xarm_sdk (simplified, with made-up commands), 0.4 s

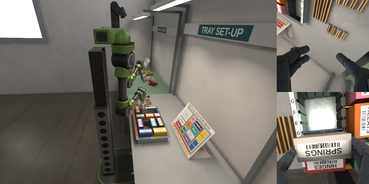R 284 128 991, 17 -1 -99, 1 -100 1, 110, tips 0 -64 146, 12 64 147, -12 64 147. L 350 502 1134, 35 -42 -84, -20 84 -50, 59, tips 0 39 145, 12 -38 147, -12 -38 146. Base. Camera 80 -1102 1791, 11 89 -45, 99 -11 2
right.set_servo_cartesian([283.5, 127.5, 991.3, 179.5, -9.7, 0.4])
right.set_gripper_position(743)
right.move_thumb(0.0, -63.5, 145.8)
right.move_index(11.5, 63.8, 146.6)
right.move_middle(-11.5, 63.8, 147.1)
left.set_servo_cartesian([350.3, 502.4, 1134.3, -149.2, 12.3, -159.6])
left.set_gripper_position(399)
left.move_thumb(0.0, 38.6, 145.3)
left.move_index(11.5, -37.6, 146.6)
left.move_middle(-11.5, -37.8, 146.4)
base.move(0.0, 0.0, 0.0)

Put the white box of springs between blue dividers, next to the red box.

right.set_servo_cartesian([283.9, 126.9, 955.6, 179.6, -9.8, 0.5])
right.set_gripper_position(643)
right.move_thumb(0.0, -53.5, 147.3)
right.move_index(11.5, 53.8, 148.1)
right.move_middle(-11.5, 55.3, 148.6)
left.set_gripper_position(402)
left.move_thumb(0.0, 38.9, 145.3)
left.move_index(11.5, -37.7, 146.6)
left.move_middle(-11.5, -37.9, 146.3)
base.move(-0.1, 0.1, 0.0)
